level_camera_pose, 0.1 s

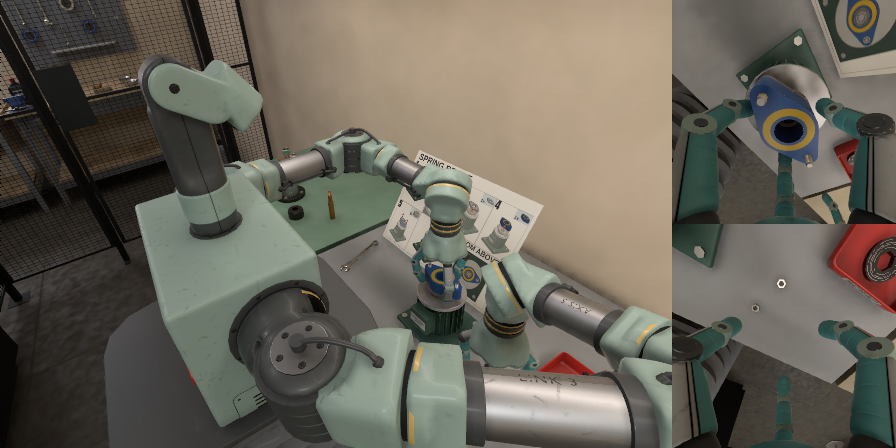R 215 641 397, 0 100 0, 52 0 -86, 92, tips 0 -59 147, 44 25 147, -45 26 147. L 175 611 621, 0 100 1, 87 0 48, 71, tips 0 47 147, 37 -21 147, -37 -19 147. Base. Camera 758, -6 57 82, 99 10 0
R554660349500600500552500414092t500500500i500500500m500500500 L544653405500600501587500548071t500500500i500500500m500500500 B500500500

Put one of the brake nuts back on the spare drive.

R548668355500600500590500457073t500509500i489494493m510494496 L544642405500600500587500548088t500504499i507495500m492495500
